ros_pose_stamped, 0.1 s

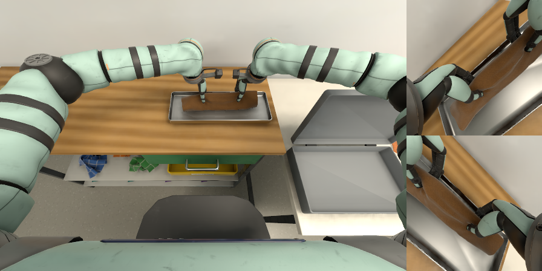R 527 -134 893, -34 12 -93, 94 6 -34, 0, tips 13 35 103, 18 47 104, 4 44 103. L 526 -1 893, -34 -13 -93, -94 4 34, 9, tips 13 -31 104, 18 -53 106, 4 -52 106. Base. Head 0 55. Camera 123 -1 1355, 47 0 -88, 0 -100 0
right_pose: {position: {x: 0.5269, y: -0.1337, z: 0.8931}, orientation: {x: -0.681, y: -0.708, z: 0.079, w: 0.167}}
right_gripper: {position: 0.0000}
right_thumb: {thumb_x: 0.0131, thumb_y: 0.0353, thumb_z: 0.1029}
right_index: {index_x: 0.0180, index_y: 0.0468, index_z: 0.1040}
right_middle: {middle_x: 0.0035, middle_y: 0.0442, middle_z: 0.1026}
left_pose: {position: {x: 0.5264, y: -0.0014, z: 0.8928}, orientation: {x: 0.689, y: -0.700, z: -0.074, w: 0.172}}
left_gripper: {position: 0.0093}
left_thumb: {thumb_x: 0.0135, thumb_y: -0.0306, thumb_z: 0.1041}
left_index: {index_x: 0.0184, index_y: -0.0526, index_z: 0.1056}
left_middle: {middle_x: 0.0036, middle_y: -0.0525, middle_z: 0.1061}
base: {forward: 0.0000, left: 0.0000, turn_left: 0.000}
head: {pan: -0.002, tilt: 0.960}

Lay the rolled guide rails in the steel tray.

right_pose: {position: {x: 0.5272, y: -0.1343, z: 0.8908}, orientation: {x: -0.682, y: -0.708, z: 0.079, w: 0.166}}
right_thumb: {thumb_x: 0.0136, thumb_y: 0.0362, thumb_z: 0.1018}
right_index: {index_x: 0.0178, index_y: 0.0462, index_z: 0.1034}
right_middle: {middle_x: 0.0035, middle_y: 0.0482, middle_z: 0.1041}
left_pose: {position: {x: 0.5269, y: -0.0011, z: 0.8909}, orientation: {x: 0.689, y: -0.700, z: -0.074, w: 0.170}}
left_gripper: {position: 0.0000}
left_thumb: {thumb_x: 0.0135, thumb_y: -0.0361, thumb_z: 0.1016}
left_index: {index_x: 0.0176, index_y: -0.0466, index_z: 0.1031}
left_middle: {middle_x: 0.0035, middle_y: -0.0495, middle_z: 0.1041}
head: {pan: -0.004, tilt: 0.960}
